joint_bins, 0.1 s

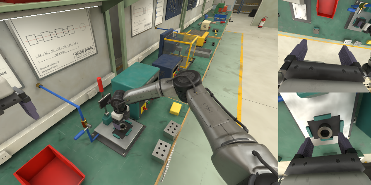R joints 91 58 -116 83 -86 66 -157, 548 -448 113, 0 0 -100, 0 -100 0, 74. L joints 122 0 -98 65 122 -97 65, 521 -73 504, 0 0 -100, 0 -100 0, 94. Torso joints 417. Base. Camera 205 -73 728, 41 -67 -62, -85 -52 0

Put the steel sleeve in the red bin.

121 125 128 124 128 123 127 200 128 128 128 128 128 128 128 255 128 128 128 128
